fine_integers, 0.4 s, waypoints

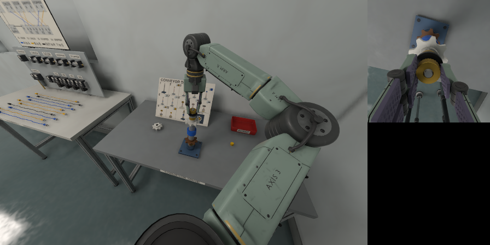R 708 -83 291, 1 0 -100, -12 -99 0, 30. Base. Camera 241 -6 604, 76 -5 -65, -7 -100 0
70824,-8295,29077,31339,-1910,148,3008,0,0,0

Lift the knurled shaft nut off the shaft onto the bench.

70754,-8201,29331,30754,6458,30,2029,-23,19,1
